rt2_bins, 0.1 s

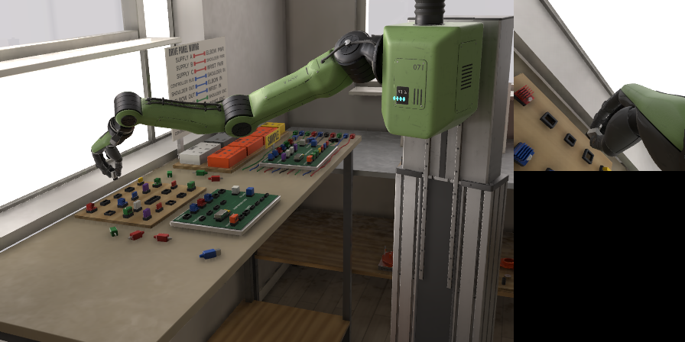R 453 -694 83, -33 -12 -94, 33 -94 0, 4, tips 15 37 124, 24 57 125, 5 55 125, -10 40 60. Base. Camera 1311 617 545, -70 -65 -30, -67 74 -4

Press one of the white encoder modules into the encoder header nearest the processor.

0 128 128 129 128 128 128 255 128 128 128 128 128 128 128 128 128 128 129 127 128 128 128
